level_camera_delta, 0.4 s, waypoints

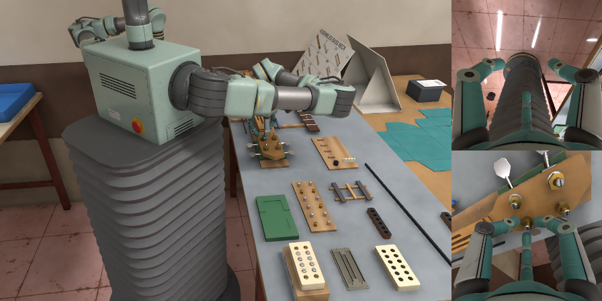R 124 644 1098, 0 100 0, -78 0 -63, 27, tips 0 -22 146, 19 11 146, -19 11 147. L -283 521 1397, 1 100 0, 76 0 64, 80, tips 0 48 147, 42 -24 146, -41 -24 146. Base. Camera 709, -1 55 84, 100 2 0

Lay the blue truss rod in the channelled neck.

R500474499500500499499t500500500i500500500m500500500 L500500500500500500499t500500500i500500500m500500500 B500500500
